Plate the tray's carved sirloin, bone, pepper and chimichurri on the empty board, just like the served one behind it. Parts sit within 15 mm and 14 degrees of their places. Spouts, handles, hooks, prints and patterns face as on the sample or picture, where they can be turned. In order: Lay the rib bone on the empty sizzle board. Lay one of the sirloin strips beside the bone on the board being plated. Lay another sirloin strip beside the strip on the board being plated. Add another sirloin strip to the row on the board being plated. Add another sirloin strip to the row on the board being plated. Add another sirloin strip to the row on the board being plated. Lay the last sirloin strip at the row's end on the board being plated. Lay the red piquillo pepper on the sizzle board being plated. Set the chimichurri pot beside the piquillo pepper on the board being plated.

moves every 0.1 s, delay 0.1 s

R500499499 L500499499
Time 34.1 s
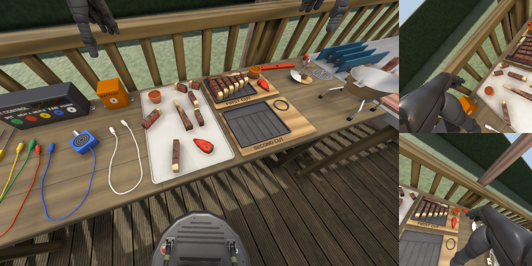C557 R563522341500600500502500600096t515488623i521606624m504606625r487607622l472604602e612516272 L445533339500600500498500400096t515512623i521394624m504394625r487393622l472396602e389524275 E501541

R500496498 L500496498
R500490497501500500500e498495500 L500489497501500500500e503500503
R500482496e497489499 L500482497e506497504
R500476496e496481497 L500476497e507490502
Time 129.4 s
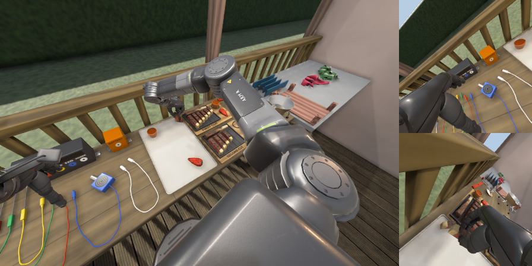C549 R474625394502600502575497566014t515533624i523562625m506562625r490541557l479541552e521547348 L408593283500600500565500424096t515512623i521394624m504394625r487393622l472396602e376551201 E459547

R541500489501551497500r500501499
R542500489500551497500r500502499
R542500489499551497500
R542499489499552497500
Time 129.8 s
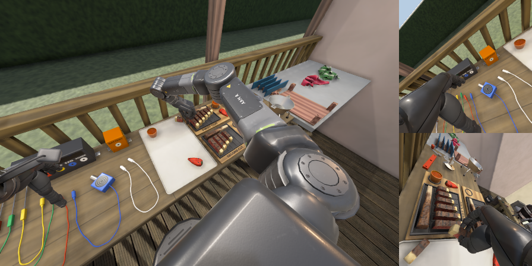C549 R491626390506600500600494499014t515533624i523562625m506562625r490543556l478542551e521552348 L408593283500600500565500424096t515512623i521394624m504394625r487393622l472396602e376551201 E459547

R542499489498551497500
R543499489498551497500e523509504
R543499490498551498500e531506504
R543499490498551498500e540505503
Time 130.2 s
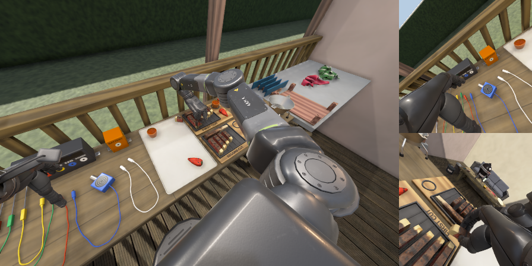C549 R508626385508599492572489431014t515533624i523562625m506562625r490543556l478542551e529556349 L408593283500600500565500424096t515512623i521394624m504394625r487393622l472396602e376551201 E459547

R543499489497551499500
R543500488497551499500
R542499489497550500500
R543499489497550500500
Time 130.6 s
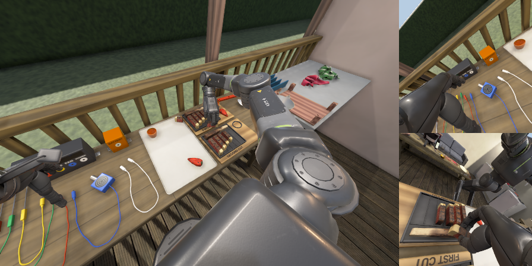C549 R526626381501599485506485401014t515533624i523562625m506562625r490543556l478542551e550558350 L408593283500600500565500424096t515512623i521394624m504394625r487393622l472396602e376552200 E459547

R542498489497550501500
R538499489497546501500
R533499489498540502500
R526501491499532501500
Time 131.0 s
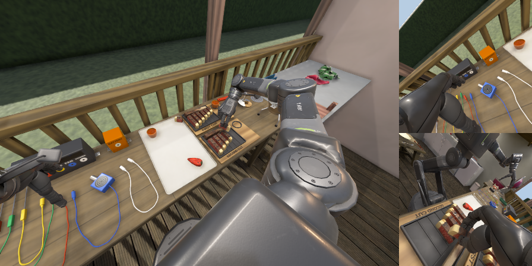C549 R542626377488598484441481421014t515533624i523562625m506562625r490543556l478542551e579557341 L408593283500600500565500424096t515512623i521394624m504394625r487393622l472396602e376552201 E459547

R518502494499522501500
R511504496499514501500
R506503498500508501500
R502502499
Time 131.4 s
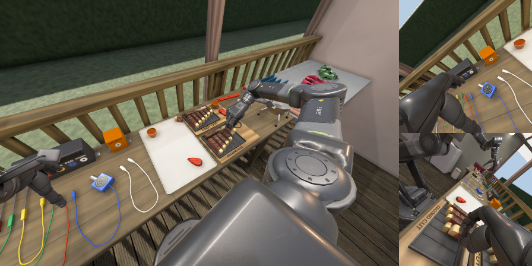C549 R549628375483598487421479443014t515533624i523562625m506562625r490543556l478542551e593555332 L408593283500600500565500424096t515512623i521394624m504394625r487393622l472396602e376552201 E459547

R500500499
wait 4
R499498499
hold
R499499499
R499499499
